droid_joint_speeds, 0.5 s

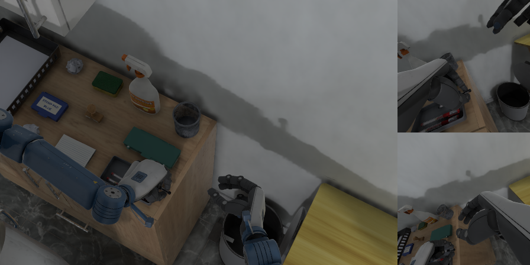R joints -7 79 -22 125 63 -16 88, 576 -274 982, 11 89 -44, 92 -26 -30, 24, tips 21 44 177, 34 90 178, 9 89 178, -14 57 94, -30 55 84. L joints 46 21 -91 120 -3 -92 99, 535 -107 842, 18 -19 -97, -98 -5 -17, 0, tips 21 -53 176, 23 -80 177, 9 -62 101, -14 -57 90, -30 -56 81. Torso joints 454. Camera 110 -457 2382, 38 21 -90, 48 -88 0

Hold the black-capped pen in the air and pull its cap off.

[0.00, 0.00, 0.00, 0.00, 0.00, 0.00, 0.00, 0.82, 0.000, 0.000, 0.000, 0.000, 0.000, 0.000, 0.000, 0.000, 0.000, 0.000, 0.000, 0.000, 0.000, 0.000, 0.000, 0.01, 0.05, 0.09, 0.10, 0.09, 0.01, 0.06, 1.00, 0.000, 0.000, 0.000, 0.000, 0.000, 0.000, 0.000, -0.001, -0.013, 0.001, -0.002, -0.015, -0.001, -0.005, -0.012, 0.002]
